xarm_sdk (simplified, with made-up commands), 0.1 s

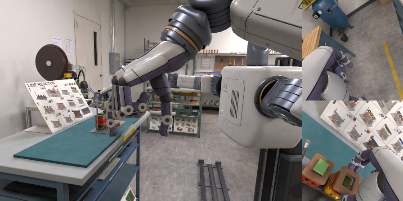R 659 -416 990, 1 -1 -100, 96 -27 1, 51, tips 15 13 124, 24 79 126, 7 79 126, -10 42 59, -22 41 54. L 470 370 1124, 0 0 -100, -100 0 0, 45, tips 15 -6 124, 15 -88 126, 7 -44 74, -10 -40 66, -21 -39 60. Base. Camera 470 665 1223, -6 -98 -18, -100 6 2
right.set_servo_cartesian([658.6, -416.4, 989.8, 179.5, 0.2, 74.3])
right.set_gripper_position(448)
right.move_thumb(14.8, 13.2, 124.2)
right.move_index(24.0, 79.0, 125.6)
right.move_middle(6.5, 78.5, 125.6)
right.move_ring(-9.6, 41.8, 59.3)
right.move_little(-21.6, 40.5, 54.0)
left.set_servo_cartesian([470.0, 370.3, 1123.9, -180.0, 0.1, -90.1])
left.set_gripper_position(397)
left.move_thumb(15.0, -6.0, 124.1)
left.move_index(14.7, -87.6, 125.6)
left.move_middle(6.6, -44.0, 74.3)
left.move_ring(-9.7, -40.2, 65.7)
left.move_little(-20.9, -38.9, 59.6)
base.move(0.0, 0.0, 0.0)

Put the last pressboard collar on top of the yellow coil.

right.set_servo_cartesian([660.5, -415.4, 989.3, 178.6, 0.9, 74.6])
right.set_gripper_position(320)
right.move_thumb(15.0, 19.4, 123.7)
right.move_index(23.6, 77.2, 125.3)
right.move_middle(6.5, 76.7, 124.9)
right.move_ring(-9.7, 41.9, 59.1)
right.move_little(-21.4, 40.5, 53.9)
left.set_servo_cartesian([469.9, 370.3, 1124.0, -180.0, 0.1, -90.1])
left.move_thumb(15.1, -5.8, 124.2)
left.move_index(14.8, -88.3, 125.5)
left.move_middle(6.7, -44.0, 74.0)
left.move_ring(-9.7, -40.2, 65.8)
left.move_little(-20.7, -38.9, 59.4)
